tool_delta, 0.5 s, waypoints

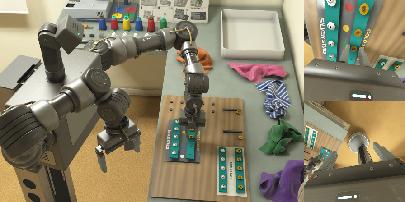R -122 996 878, 0 100 0, -77 0 -64, 110. L 134 1400 1361, 0 100 0, 99 0 -11, 27. Base. Camera 1452, -2 66 75, 100 3 0

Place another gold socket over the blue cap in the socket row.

R500500500 L634649482500500494504 B500500500
